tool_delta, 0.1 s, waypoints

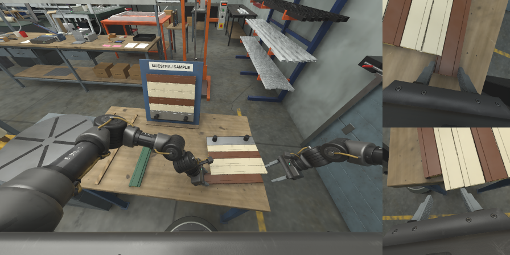R 420 661 263, -55 84 -1, -3 0 100, 68. L 74 661 238, 49 87 1, 3 0 -100, 55. Base. Head 0 49. Camera 678, 0 75 66, 100 0 0

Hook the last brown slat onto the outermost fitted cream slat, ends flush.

R500500499499500501500 L507500504501501501513 B500500500 E498502
